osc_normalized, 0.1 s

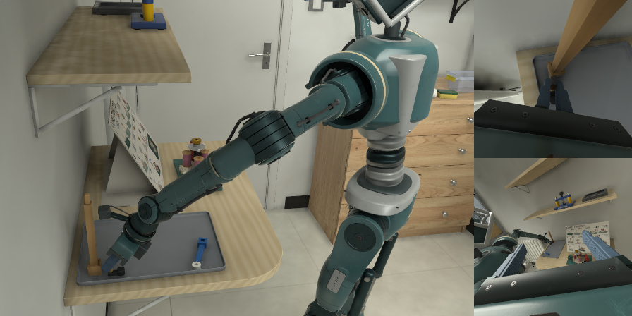R 355 -270 572, 27 96 -7, 95 -28 -12, 110. L 397 657 35, 53 22 -82, 38 -92 0, 11. Base. Camera -305 1224 729, 49 -76 -43, -83 -56 4

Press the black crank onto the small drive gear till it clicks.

[0.000, 0.000, 0.000, 0.000, 0.000, 0.000, -1.00, -0.008, -0.010, 0.055, 0.000, 0.000, 0.000, 1.00, 0.000, 0.000, 0.000]
